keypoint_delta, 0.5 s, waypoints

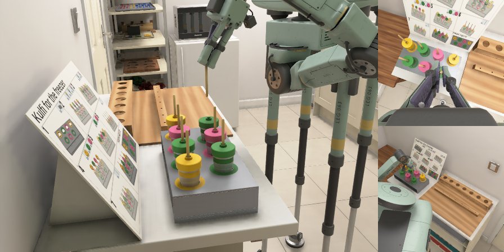R 34 165 831, -44 87 -23, -46 0 89, 5. Base. Camera 1296, -2 37 93, 100 4 0

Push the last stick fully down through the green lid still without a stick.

R501565500499500503503500495 B500500500
